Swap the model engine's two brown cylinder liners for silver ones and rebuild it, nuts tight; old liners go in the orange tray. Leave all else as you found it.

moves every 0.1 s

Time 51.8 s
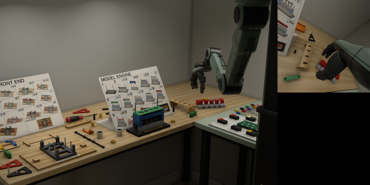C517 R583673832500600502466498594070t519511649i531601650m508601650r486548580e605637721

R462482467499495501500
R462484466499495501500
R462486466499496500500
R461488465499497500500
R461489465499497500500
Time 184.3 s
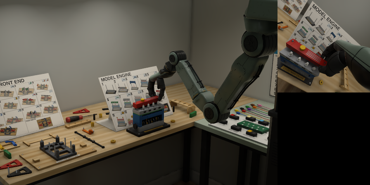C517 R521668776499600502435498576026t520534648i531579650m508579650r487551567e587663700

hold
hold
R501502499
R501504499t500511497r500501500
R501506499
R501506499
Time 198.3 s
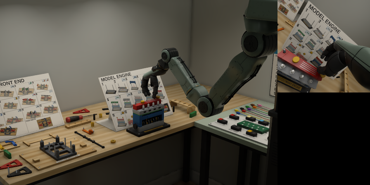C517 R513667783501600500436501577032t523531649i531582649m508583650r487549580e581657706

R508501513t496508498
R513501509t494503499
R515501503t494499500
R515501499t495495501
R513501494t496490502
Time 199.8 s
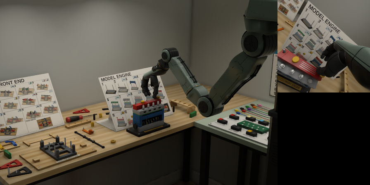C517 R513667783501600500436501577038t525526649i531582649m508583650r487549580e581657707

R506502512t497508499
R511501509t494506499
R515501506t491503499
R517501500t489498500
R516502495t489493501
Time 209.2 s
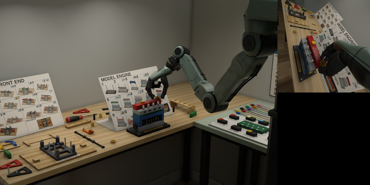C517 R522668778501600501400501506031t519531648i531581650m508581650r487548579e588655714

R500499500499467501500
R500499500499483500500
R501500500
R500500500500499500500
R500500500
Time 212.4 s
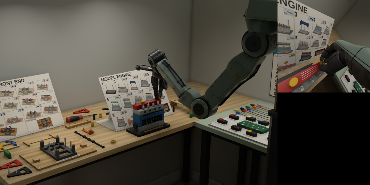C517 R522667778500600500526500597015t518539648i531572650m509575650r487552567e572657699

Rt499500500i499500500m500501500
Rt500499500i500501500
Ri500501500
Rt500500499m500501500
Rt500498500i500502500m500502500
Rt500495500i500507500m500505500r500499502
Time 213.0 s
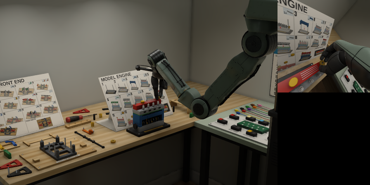C517 R522667778501600500526500597020t518536648i531574650m509577650r487552567e572657699

Rt501494501i500508500r500497507
Rt501496501i500505500r500497508
R500500500500499500500t501499500i500501500r500498508
R500500500499485500500r500499505
R500500500499466500500r500500504
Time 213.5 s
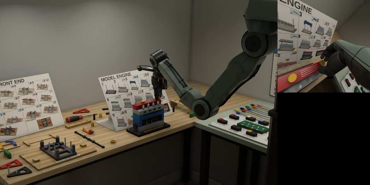C517 R522668778501600500517500599030t519531649i531581650m509581650r487548578e574658699

R501500500500457501500
R501500500500456501500r500500501
R500500500500457501500
R500500500500457501500
R500500500500457501500
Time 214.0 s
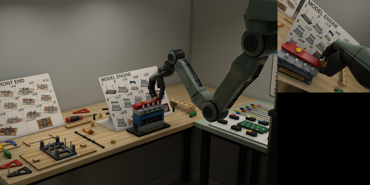C517 R522668778501600500440501580030t519532648i531581650m509581650r487548580e585662702

R501499501500457501500
R501499501499457501500
R500499501499456501500
R500500500499455501500
R500500500499458501500
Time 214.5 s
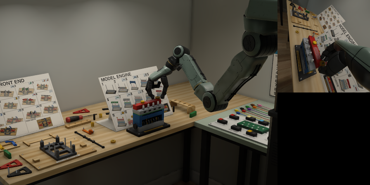C517 R522668778501600501400501501030t519532648i531581650m509581650r487548580e588655715

R500499500499472501500
R500499500499488500500
R500499500500497500500
hold
hold
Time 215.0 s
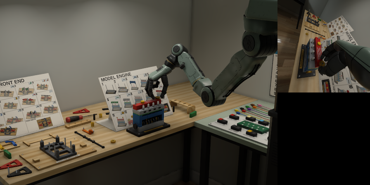C517 R522668778500600501401500483030t519532648i531581650m509581650r487548580e586650720

hold
Rt500503500i500497500m500495499
Rt500506500i500493500m500494499
Rt500509500m500494500
Rt500501500i500495500m500495500
R500500500t500498500i500495500m500495500
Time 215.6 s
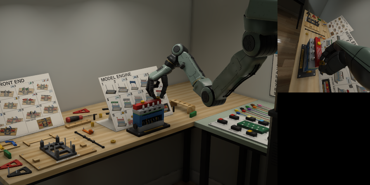C517 R522667778500600500401500483020t519536649i531574650m509575650r487548580e586650720

Rt501505498i499498499m499498499
Rt502517496i499494498m499495498r500500497
Rt503526492i498491497m499492496r500500496
R500500500500510500500t503526491i498490496m500491495
R499500500500529500500t503525492i498488496m500489495r500500497
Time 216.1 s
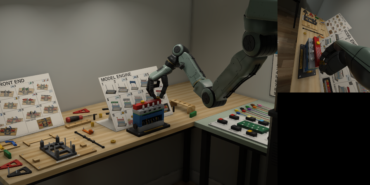C517 R522668778501600500400501495015t519539648i531573650m508573649r487548576e587651719

R499500499500541500500r500500497
R499500499500544500500r500500497
R499500500501544500500r500501497
R500500500501545500500t506525492r500501497
R500501500501545500500
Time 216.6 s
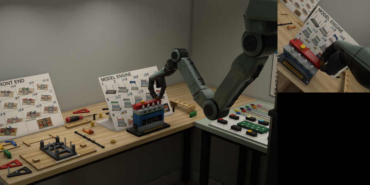C517 R522667778500600499430501571015t515539648i531571649m509575650r487549571e587661705

R500501501501544500500t508524492m498486494r500501497
R500501501501543500500
R501501501500544499500
R501503501500544499500t507518494i499495498r499502499
R501505500500544499500t503513495i498495498m500490496
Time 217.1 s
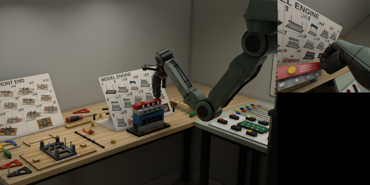C517 R522666778499600500505500600003t518547646i531567648m508573649r486551568e577660699

R501505500500532499500t504514495i498495498
R501505500499514498500
R502505499499504498500
R503505499499501499500t506515494i499495498m499489495
hold
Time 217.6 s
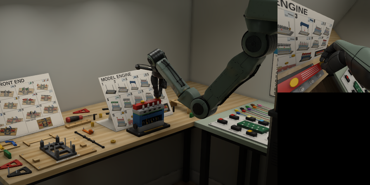C517 R521666778500600501526499597003t515548646i530566648m508573649r486552568e572657700

Rt506511496i499498499m500492496r501499501
Rt505497500i500507501m500501499r501498505
Rt504482503i501517502m500511500r501497509
Rt504478503i501520502m500513500r500500508
Rt503475504i500517502m500512501r500499506
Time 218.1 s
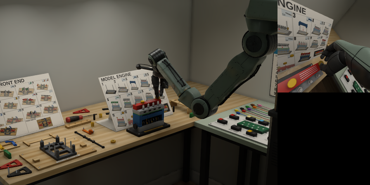C517 R523667778500600500527500596029t520536647i532584650m508584649r487550577e572657700

Rt501475503i499507500m500505500r500499504
Rt500491501i499501500m500501501
Rt499501500
R501493500t499505500
R500484500
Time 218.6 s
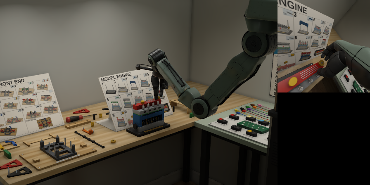C517 R522666778500600500526500597043t519524649i531587650m508587650r487548580e572657700

R495482496500498500500
R488486489500495500500t500501500
R478489479500491500500
R468488470500487500500
R462489465500485500500
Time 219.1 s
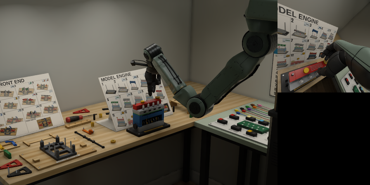C517 R511658767500600500510500599042t519525649i531587650m508587650r487548580e567655697

R460492463500484500500
R460498462499483500500
R460503462499483500500
R461511463500483500500
R463519465500484501500
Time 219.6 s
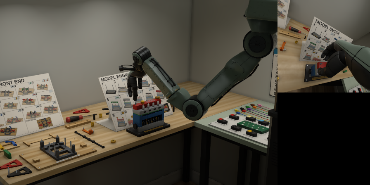C517 R489660747501600501478500598042t519525649i531587650m508587650r487548580e560654688

R466527466499484501500
R469533468499484501500
R473538469500485501500
R476540469500485501500
R478542470499485501500
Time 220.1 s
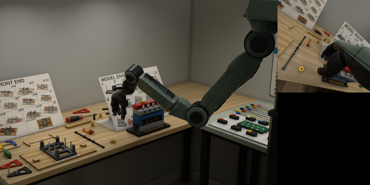C517 R474677730501600501453500588042t519525649i531587650m508587650r487548580e563659679

R480543471499486501500
R484539475500488501500
R488531480500490501500
R493520488500494501500
R498509496
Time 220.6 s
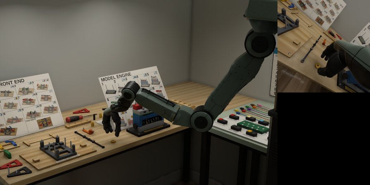C517 R465695718501600501436500577042t519525649i531587650m508587650r487548580e567662674

hold
R501500501499500501500
hold
hold
hold
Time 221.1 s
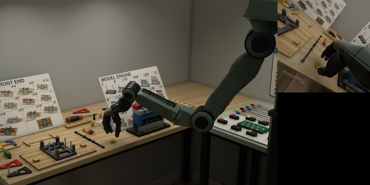C517 R466695718500600500436500577042t519525649i531587650m508587650r487548580e567662674

R500510501t500502500i500498500m500498500
R500520501t500504499m500497499
R500521500t501512498i500495499m500494498r500500497
R500516500t500502500i500499500m500499500r499500500
R501511500t500497501m500502501r500500501
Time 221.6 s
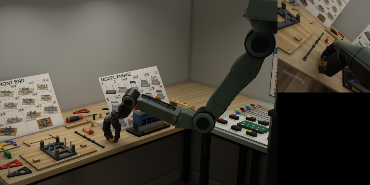C517 R465703718500600500436500577030t520533648i531583649m508582649r487548578e569663674

R501508500m500503501
Ri500501500
Rt500499500
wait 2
Rt500505500i500497500m500496500
Rt500508500i500494500m500493500
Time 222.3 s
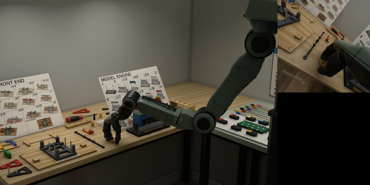C517 R466705718500600500436500577037t520528649i531584650m508584650r487548580e569664674

Rt500511500i500491500m500490500
Rt500510500i500490500m500489500
Rt500504500i500496500m500495500
Rt500501499i499500500m500499499
Rt500506498i499499499m500498498r500500499
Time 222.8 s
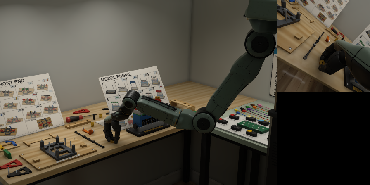C517 R466705718500600500436500577019t519537649i531576650m508574650r487548580e569664674

Rt501511497i499496499m500495498r500500496
Rt501514496i500493498m500493498
Rr500500496
Rt501513496i499493498m500493497r500500497
Rr500500497
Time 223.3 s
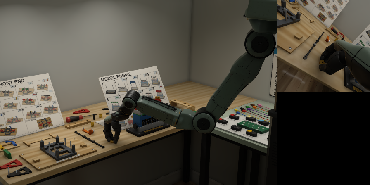C517 R466705718500600500436500577015t520540648i531575650m508574650r487549574e569664674

Rr500500497
Rr500501497
Rr500501497
R500495500
R500486500r500501497
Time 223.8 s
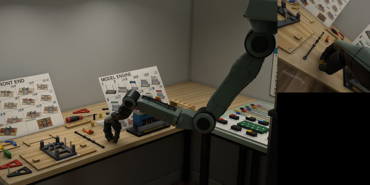C517 R466704718500600500436500577015t520539648i531575650m508574650r487550570e569664674

R503479505500498500500
R510477512500495500500
R516473520500493500500r499502499
R520466526500491500500
R521461528500490499500
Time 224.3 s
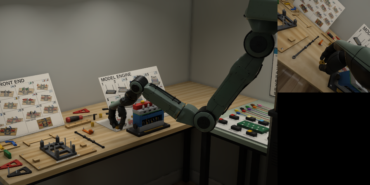C517 R473688728500600500427499568015t520539648i531575650m508574650r486552568e571664678

R521460528500490499500
R521459528500491500500
R521459528499491500500
R522462530499490499500
R525466532500488499500
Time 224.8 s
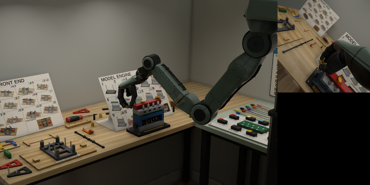C517 R484668742500600500417500555015t520539648i531575650m508574650r486552568e571660690

R524474531500489499500
R520485527499491499500
R513492518500494500500
R506497508500497500500
hold
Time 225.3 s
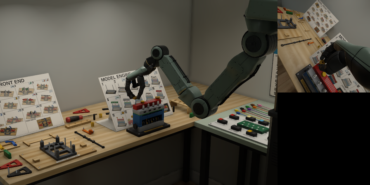C517 R493660753500600500409500542015t520539648i531575650m508574650r486552568e572657700

hold
hold
hold
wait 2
R501506499
R502510499
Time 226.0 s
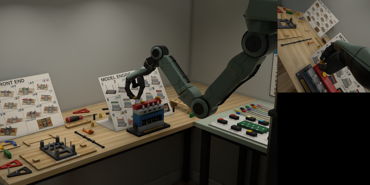C517 R493661753500600500409500542015t520539648i531575650m508574650r486552568e573657700

R502509499
R501506500
R500505500
R500504500
hold
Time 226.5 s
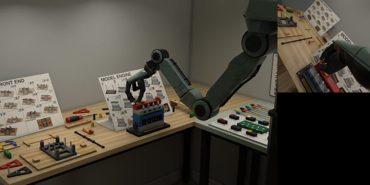C517 R493665753500600500409500542015t520540648i531575650m508574650r486552568e574658698

hold
hold
R500501500
R500503500
R500504500
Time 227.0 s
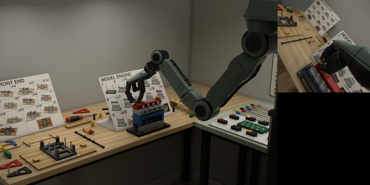C517 R493666753500600500409500542015t520539648i531575650m508574650r486552568e575659698

R500503500500502500500
R500502499500513500500
R500501499500525500500
R499500499500533500500
R499499498500534500500
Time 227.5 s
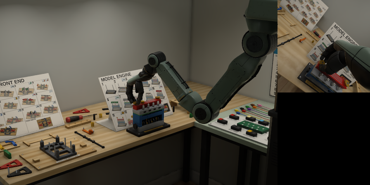C517 R493667753500600500433500574015t519539648i531575650m508574650r486552568e573660693

R500499499501522500500
hold
hold
R489500504500495499500t501509498i499495499m499494498
R480500509500491500500t500503499i500498499m500498499
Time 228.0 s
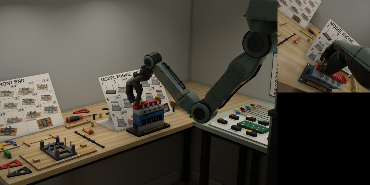C517 R492667753501600500440500580017t518536649i530572649m508572649r486552568e571659692

R478500510500494501500t501503500i501503501m500502501
R481502512t502508498i501505501m501505501
R488503514i500504501m500504501
R496502515t497507498i500503500m500503500
R504501512t497500499i500504500m500504500
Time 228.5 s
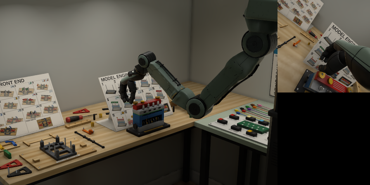C517 R484668759501600500436500577019t520537648i531576650m508575650r486552568e567655696

R508500509t499493500i500507500m500507500r500498503
R511501505t498490500i500505500r501497507
R514502502t497488501r501497508
R516502498t497486502r500498507
R515501492t496483503r500499505
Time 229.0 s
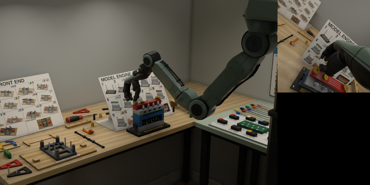C517 R489667762499600501436499577023t520540646i531582650m508582650r487549576e570657697

R509501487t498480503
R502501484t501481503r500500502
R495500486t504489502
R491499491t503499501
R488499497t502508500
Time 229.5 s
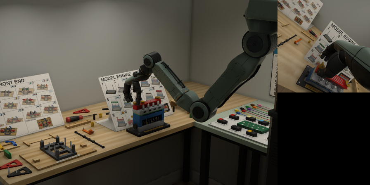C517 R489667756500600500436500577043t519520650i531582650m508582650r486548579e570658694

R487499500t501510499
R488500504t501511499
R489500509t501513498
R494501512t500515498
R501502514t497513498
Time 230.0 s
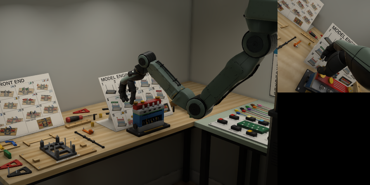C517 R484667758500600500436500577034t523529649i531582650m508582650r486548579e566655696

R508502512t496508498
R513501509500499500500t495503499
R515501503t495499500
R515501499t495495501
R513502494t495491502
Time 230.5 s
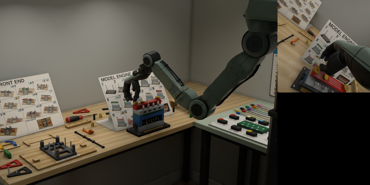C517 R490667761500600500436500577021t518542646i531582650m508582650r486548579e570656697

R510501490t497487503
R505500487t500484503
R498500486t503485503
R491500488t506488502
R487500492t508494501
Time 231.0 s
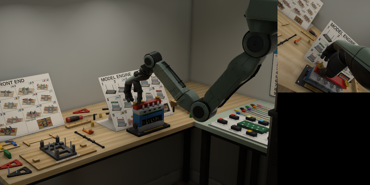C517 R490667756500600500435500576041t514522649i531582650m508582650r486548579e570658694

R485500498t509500501
R486500503t507505500
R490500508t505509500
R494501511t502511499
R499502512t499512499
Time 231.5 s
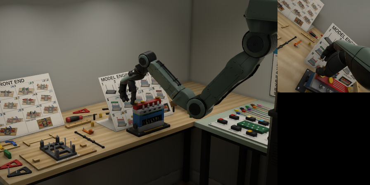C517 R484667758500600500436501576038t526525650i531582650m508582650r486548579e567655696

R505502512t496511498
R511502510t494508498
R515502506t491504499
R517501500t491498500
R516501495t491493501
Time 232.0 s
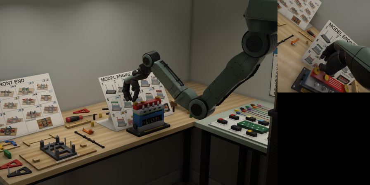C517 R489667762500600500436500577021t522542646i531582650m508582650r486548579e569656697

R512501491t493488502
R506500487t496484503
R499500486t500484503
R493500488t504487503
R488501492t507492502
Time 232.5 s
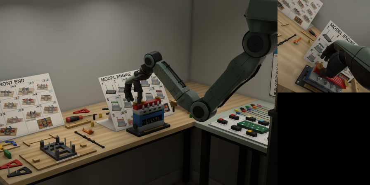C517 R490666756500600500436500576039t512523649i531582650m508582650r486548579e570658694

R486501496t509497502
R486502501t509503501
R488502506t508508500
R492502510t505512499
R498502513t502513499
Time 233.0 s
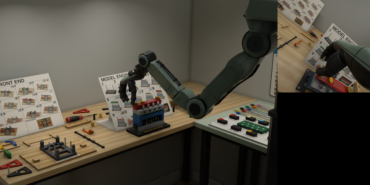C517 R484667758501600500436501576039t525523650i531582650m508582650r486548579e566655696

R505502513t498512498
R510502510t495509498
R514502506t492505499
R516501502t490499500
R516501496t491494501
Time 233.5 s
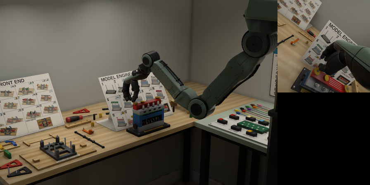C517 R489667762500600500436500577020t523543646i531582650m508582650r486548579e569656697

R513502491t492490502
R508500488t494484503
R501499486t499483503
R494500487t503485502
R489501490t506490502
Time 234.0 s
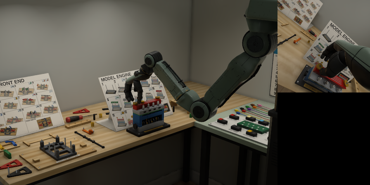C517 R490666756500600500436500577038t512525648i531582650m508582650r486548579e571658694

R486501496t508495501
R486501501t509501501
R488502505t508506500
R491503509t506510500
R496504512t503512499
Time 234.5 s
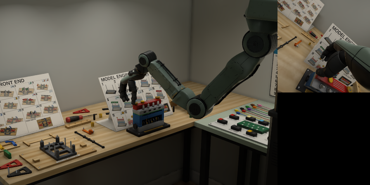C517 R484667757501600500436501576043t523520650i531582650m508582650r486548579e566655696

R503503514t499512499
R509501517t496510499
R514499519t492507499
R520499510t491501499
R522499496t497498500
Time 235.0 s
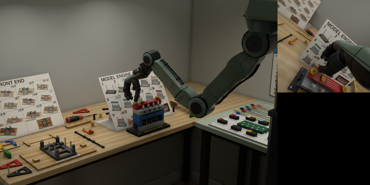C517 R491667764500600500436500577029t520534648i531582650m508582650r486548579e569655699

R517500485t499496500
R510500479
R501502477
R495503479500497499500
R495503487500482499500
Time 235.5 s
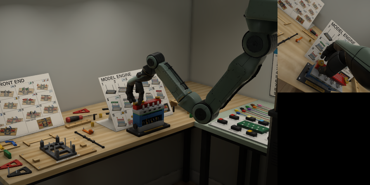C517 R493668753501600501431500573033t519530648i531582650m508582650r486548579e573660693

R498501496499467500500
R500499501499460500500
R500499502499458500500
R500500501499460501500
R500499501499475501500
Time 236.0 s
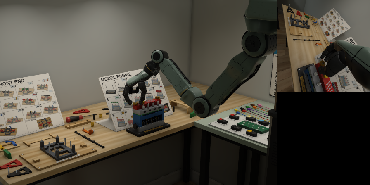C517 R493668753500600501401500510033t519530648i531582650m508582650r486548579e574656702

hold
hold
hold
Rt500501500i500499500m500498500
Rt500504500i500496500m500495500
Rt500508500i500492500m500492500
